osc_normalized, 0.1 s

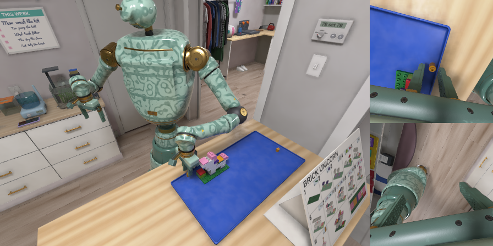R 241 -336 148, -3 0 -100, 0 -100 0, 110. L 366 264 49, 0 1 -100, -59 -81 -1, 28. Base. Camera 826 426 686, -76 -27 -60, -32 95 -3

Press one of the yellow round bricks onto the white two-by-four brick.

[0.000, 0.000, 0.000, 0.000, 0.000, 0.000, -1.00, -0.003, -0.005, -0.023, 0.000, 0.000, 0.000, 0.49, 0.000, 0.000, 0.000]
